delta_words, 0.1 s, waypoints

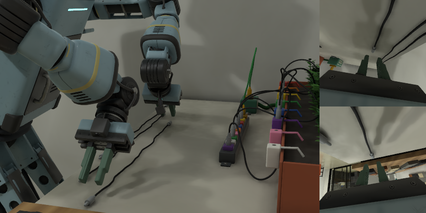R -135 337 850, -21 67 -71, 96 1 -28, 24. L 26 338 1413, 19 73 66, -96 0 28, 24. Base. Camera 386, 0 22 98, 100 0 0

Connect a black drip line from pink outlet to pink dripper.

R down 22 near 9 tipaway 0 L right 3 down 22 away 4 B501500500
